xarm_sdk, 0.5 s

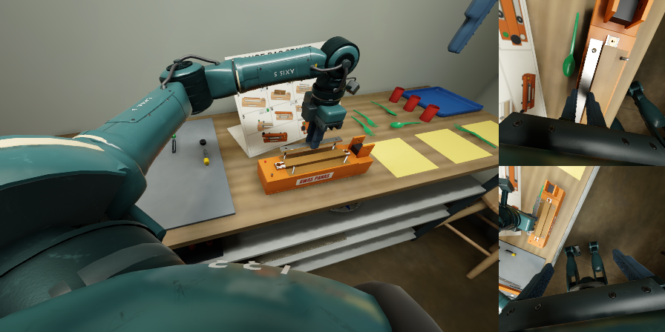R 412 -65 384, 0 0 -100, 0 -100 0, 110. L 534 135 106, 0 0 -100, -65 -76 0, 17. Base. Head 34 46. Camera 96 46 432, 57 39 -72, 57 -82 0
right.set_servo_cartesian([411.5, -65.2, 384.3, 180.0, 0.0, 0.0])
right.set_gripper_position(850)
left.set_servo_cartesian([533.8, 134.8, 105.8, 179.9, -0.2, -40.5])
left.set_gripper_position(130)
base.move(0.0, 0.0, 0.0)
head.move(34.4, 45.8)

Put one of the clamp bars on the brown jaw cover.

right.set_servo_cartesian([411.5, -65.3, 384.3, 180.0, 0.0, 0.0])
left.set_servo_cartesian([533.3, 134.2, 101.8, 179.9, -0.2, -40.5])
left.set_gripper_position(1)
base.move(0.1, -0.1, 0.0)
